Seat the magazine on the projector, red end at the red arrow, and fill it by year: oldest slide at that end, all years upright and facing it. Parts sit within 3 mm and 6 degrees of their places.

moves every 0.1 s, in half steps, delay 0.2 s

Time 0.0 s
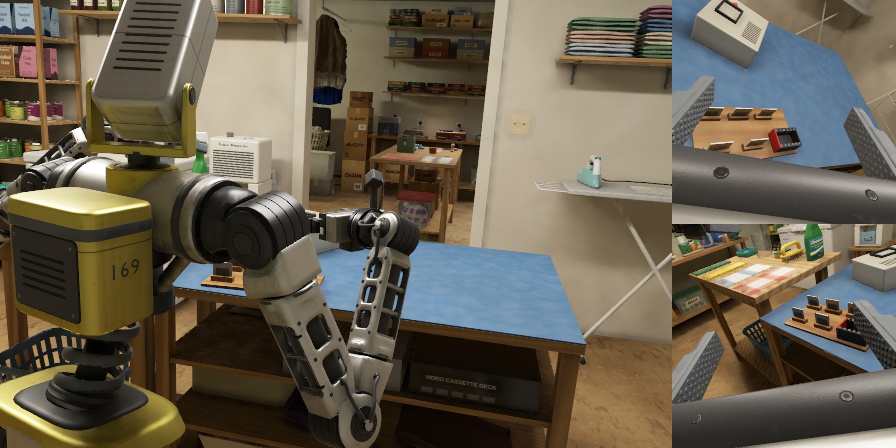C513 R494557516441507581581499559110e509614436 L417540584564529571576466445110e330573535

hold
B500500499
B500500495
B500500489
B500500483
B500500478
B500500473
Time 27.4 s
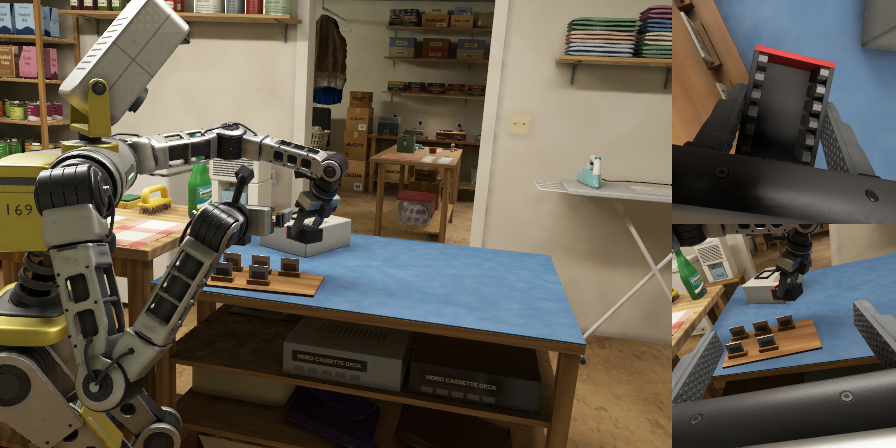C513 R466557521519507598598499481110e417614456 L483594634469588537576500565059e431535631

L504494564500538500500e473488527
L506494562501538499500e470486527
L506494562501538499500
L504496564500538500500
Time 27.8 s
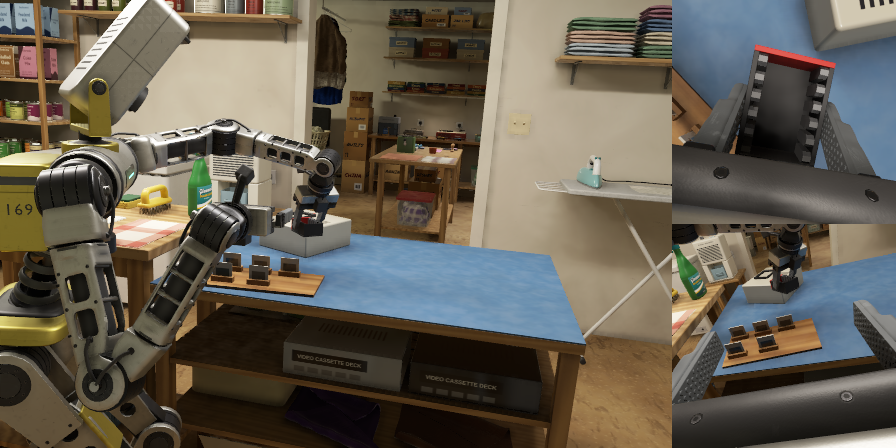C513 R466557521519507598598499481110e417613456 L484593648481588544591500541059e425532637

L506494562500538500500
L506492562500538500500
L506494562500538500500
L504494561500538500500
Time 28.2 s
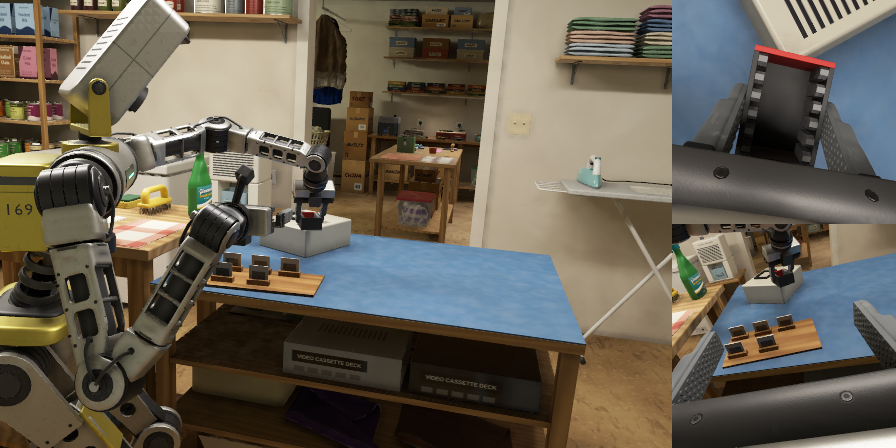C513 R466557521519507598598499481110e417613456 L486591662494588548599500513059e418532643

L506494559500538500500
L506494559501538499500
L506494559501538499500
L504494561500538500500
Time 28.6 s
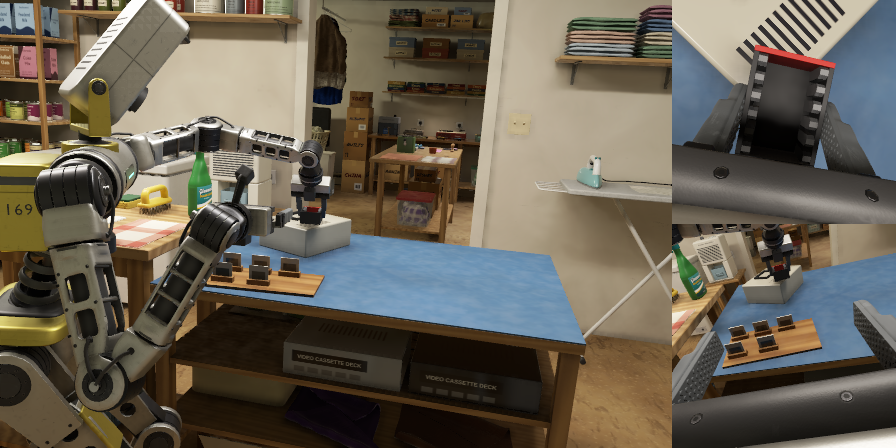C513 R466557521519507598598499481110e417613456 L487590675507588548599500484059e411533649

L506494559500536500500
L506494559500536500500
L504494555500536500500
L503494548500532500500
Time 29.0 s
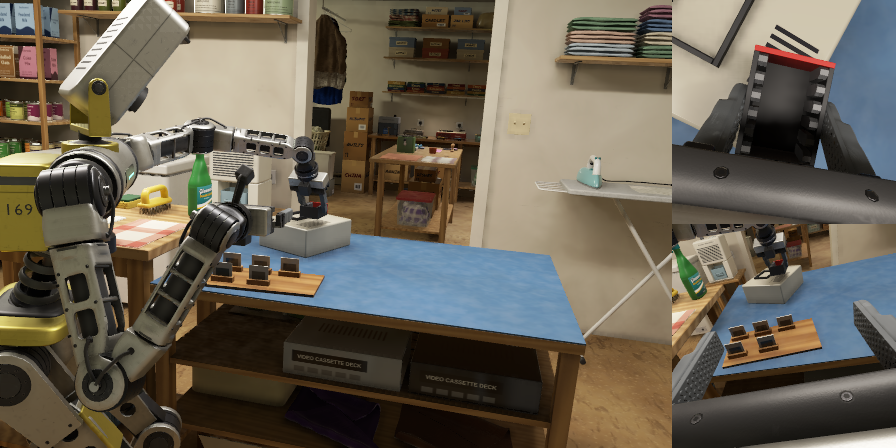C513 R466557521519507598598499481110e417613456 L489589688520588543591500458059e407535652

L504496538501526499500
L503498525501518499500
L500500517500512500500
L500498508
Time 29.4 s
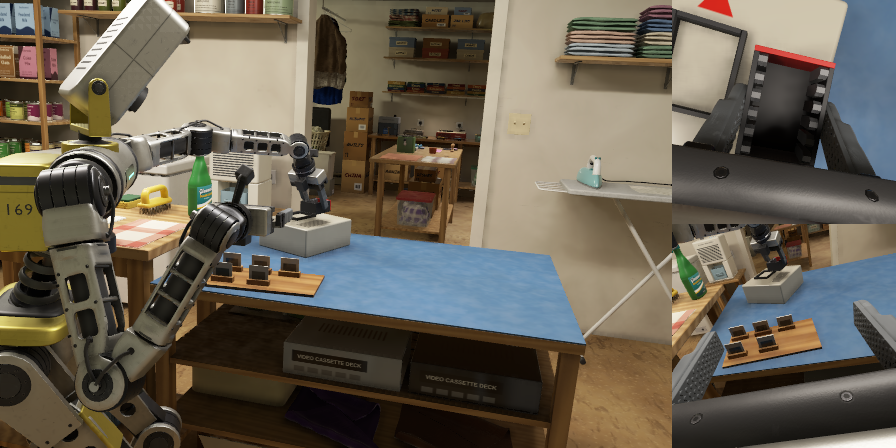C513 R466557521519507598598499481110e417613456 L490588697529588539581500441059e405537653

hold
hold
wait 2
L490500510
L477502523
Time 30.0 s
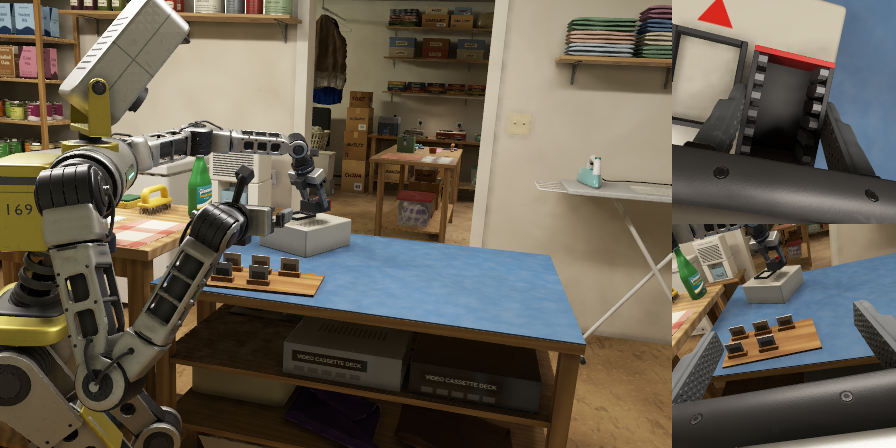C513 R466557521519507598598499481110e417613456 L490588698530588538579500439059e405537653

L462504538
L450508547
L449512548e467504513
L455516542e473502510
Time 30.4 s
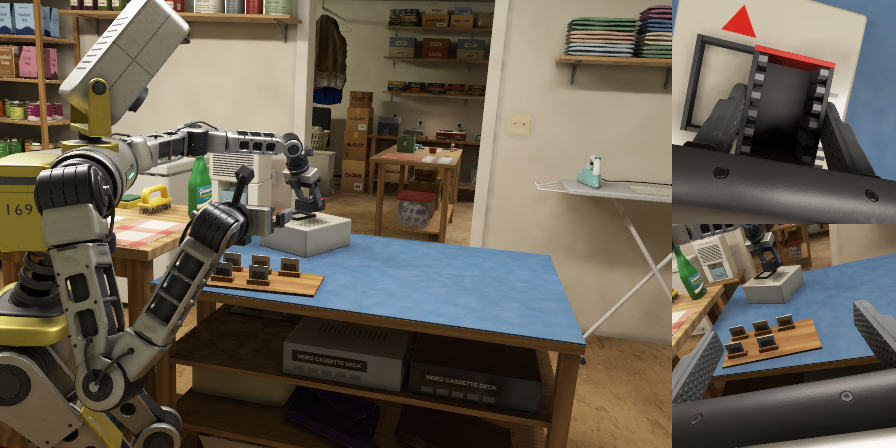C513 R466557521519507598598499481110e417613456 L482589705530588538579500439059e400538655

L472520528
L484524516
L494522506
L499516501
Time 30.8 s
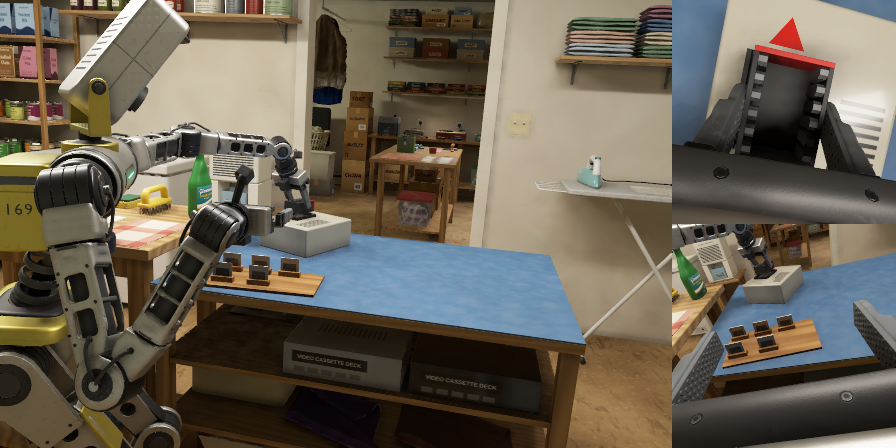C513 R466557521519507598598499481110e417613456 L475594712530588538579500439059e396540656

L500514500
L500512500
L500508500
hold
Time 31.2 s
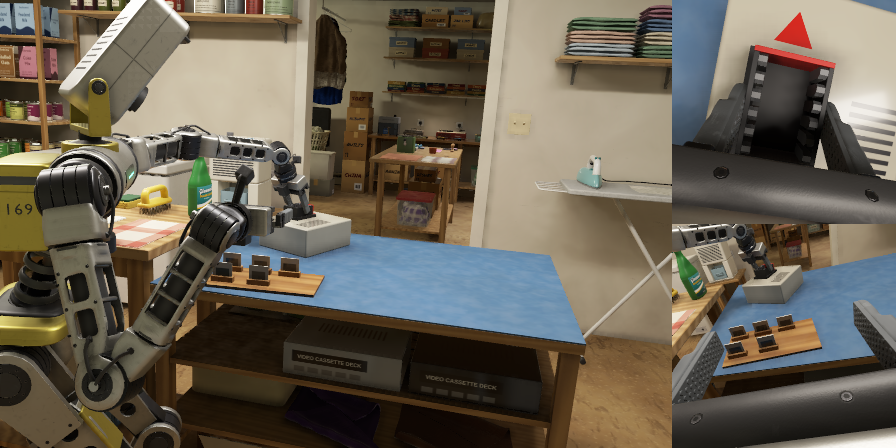C513 R466557521519507598598499481110e417613456 L475597712530588538579500439059e396541657

hold
L500502500500500500514
hold
hold
hold
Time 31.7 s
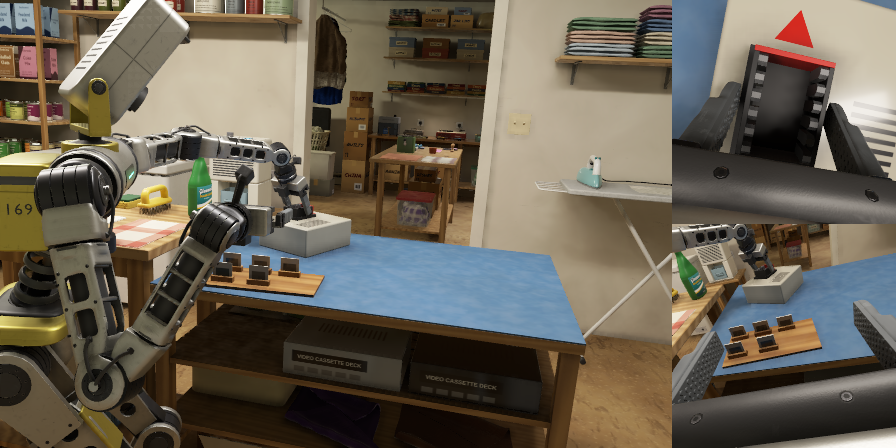C513 R466557521519507598598499481110e417613456 L475597712529588538579500439073e396541656

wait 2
L500484500
L499466496
L494452477501498499500
L492450455501494499500
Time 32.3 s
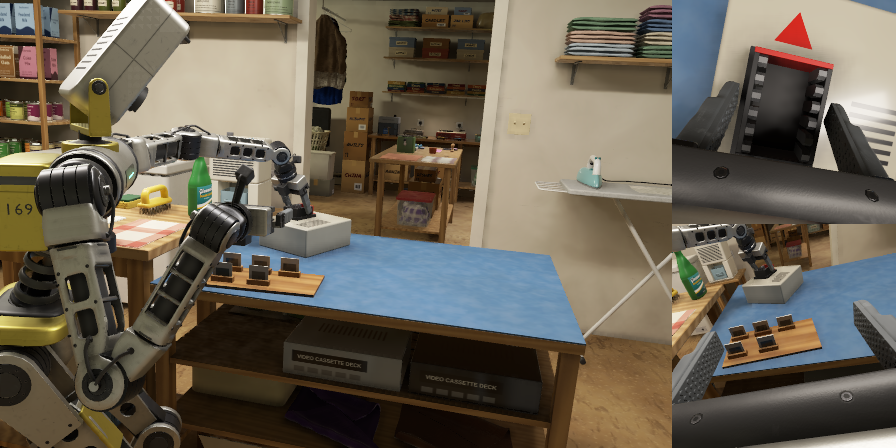C513 R466557521519507598598499481110e417613456 L475593712529588538579500439073e396540657

L487468428501488499500
L483492407503484500497
L479508400503482500500
L479514397501482499500e475498503
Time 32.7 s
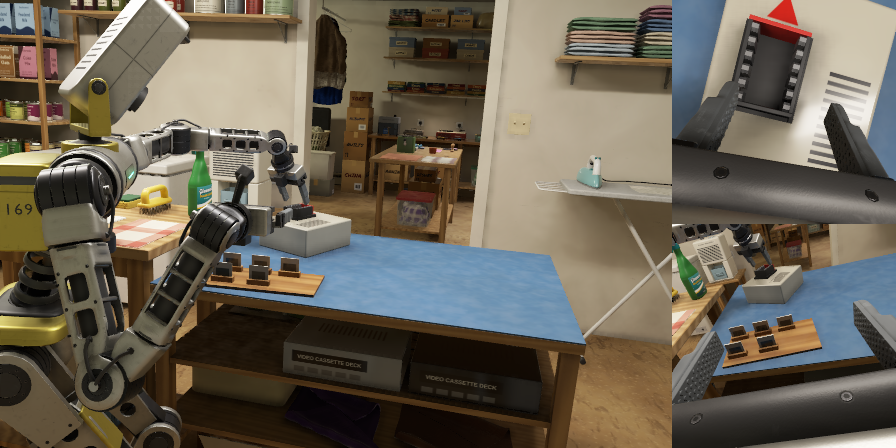C513 R466557521519507598598499481110e417613456 L472587697527587542584500445070e387538659

L479518397501484499500e487498501
L479518397503484500500e497498500
L479518397503482500500
L480516395501482499496
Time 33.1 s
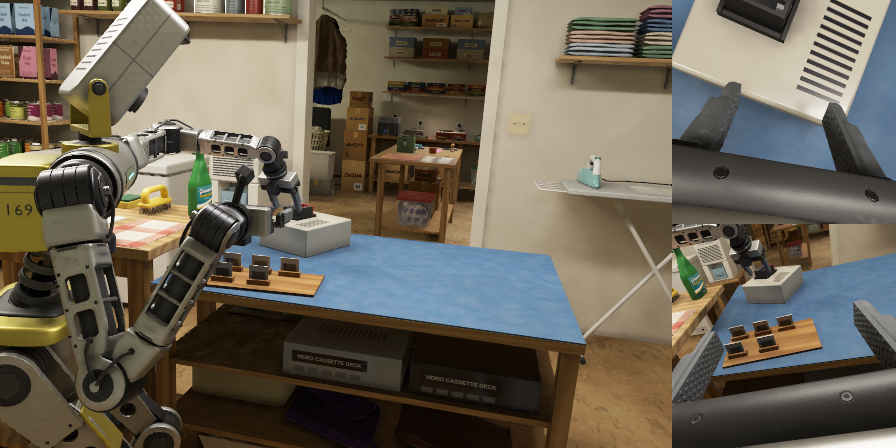C513 R466557521519507598598499481110e418614456 L467590675523585547590500456070e383538659

L479516394501484499500
L479516397503484500497
L479518397501484501500
L479518397501482501500e562486483
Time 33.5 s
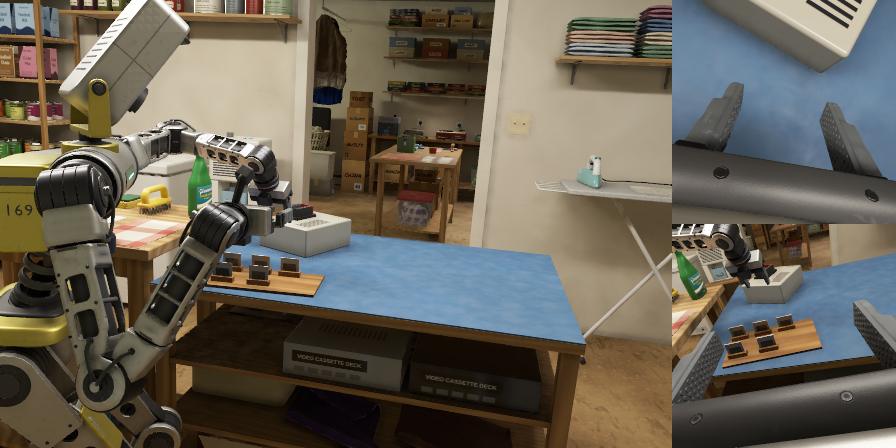C513 R466557521519507598598499481110e418614456 L461593650517583553595500469065e389537658

L479520400503482500500e572486476
L482522405503484500500e572492473
L485528422500488500500
L489532441500490500500
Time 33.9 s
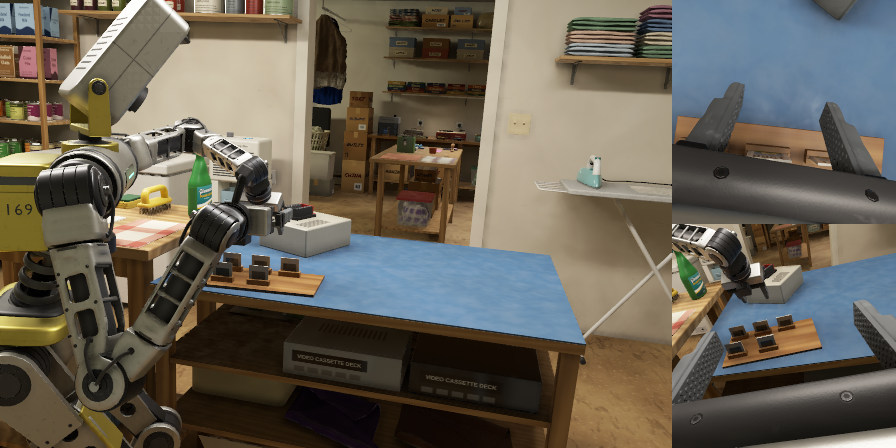C513 R466557521519507598598499481110e417614456 L457597631512582556598500480065e404535653

L492530463500494500500
L497524483
L499514496
hold
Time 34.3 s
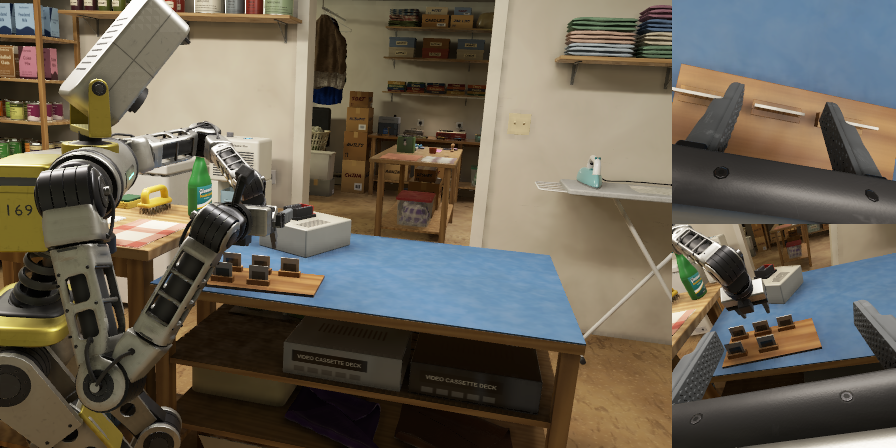C513 R466557521519507598598499481110e418614456 L455603622509582557599500484065e412537649

hold
L500500500
L500502500
L501510499
L501520499
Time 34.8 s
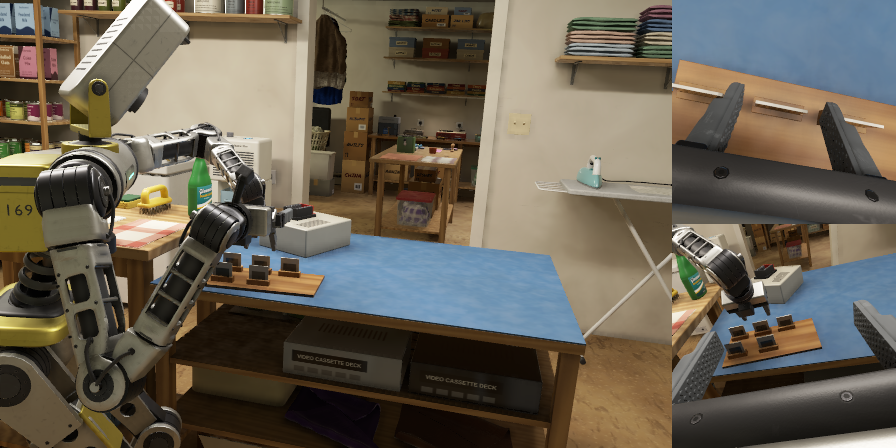C513 R466557521519507598598499481110e418614456 L455604622509582556599500484065e412537649

L503528500
L501530501
L500526500
L500518500
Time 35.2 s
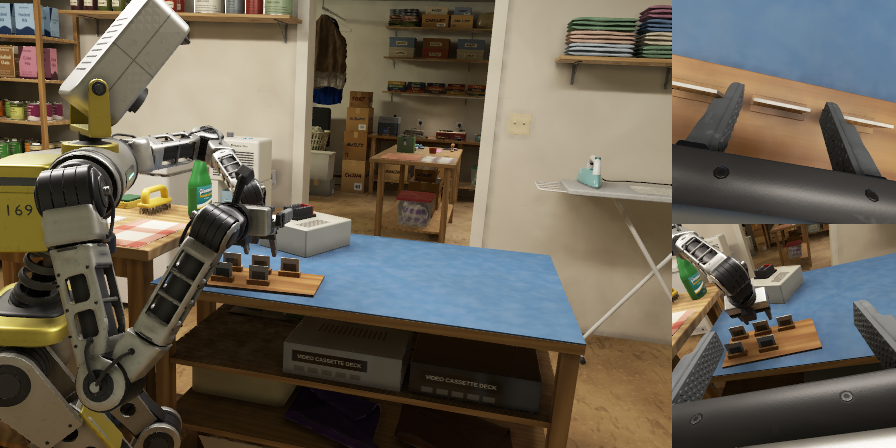C513 R466557521519507598598499481110e418614456 L455609622509582556599500484065e413540648

L500510500
hold
hold
L500500500500500500482
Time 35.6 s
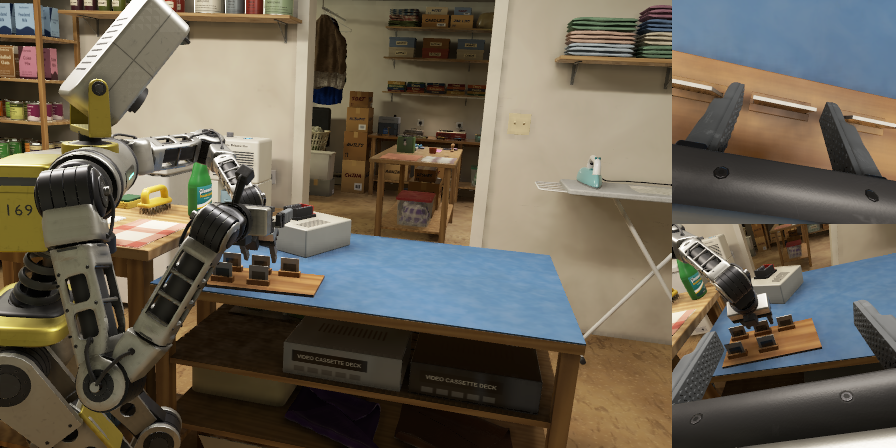C513 R466557521519507598598499481110e418614456 L455612622509582556599500484065e414541648

hold
hold
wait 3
L500482500
L500464503
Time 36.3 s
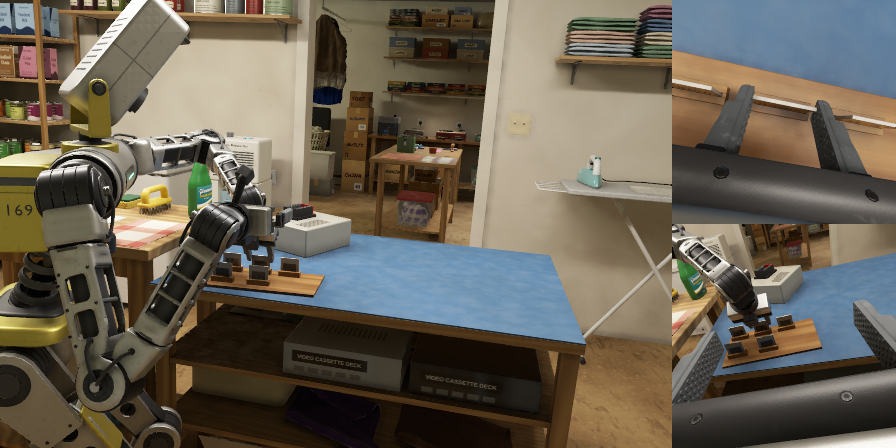C513 R466557521519507598598499481110e418614456 L455612622509582556599500484049e414541648

L504450521501502499500
L510442547500506497500
L515446572499510499500e432474531
L518456589500514497500
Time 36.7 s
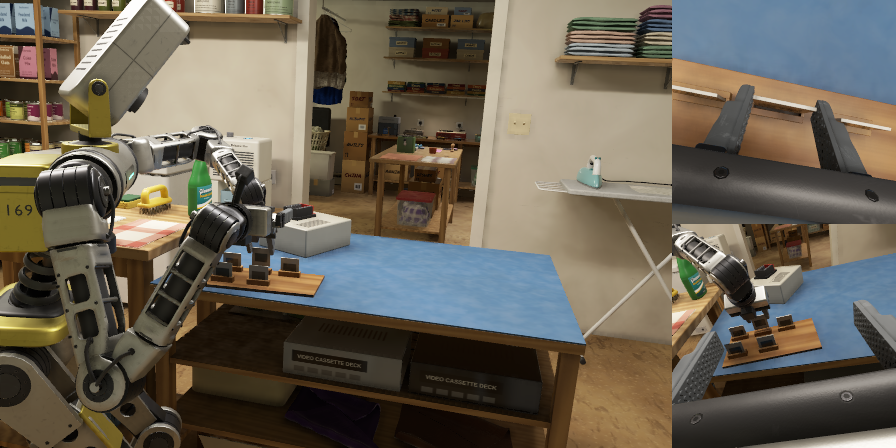C513 R466557521519507598598499481110e418614456 L456603625510582557599499483049e408537651

L521464598500516497500
L521468598499514496500
L522468599500514494500
L521470600501516496500
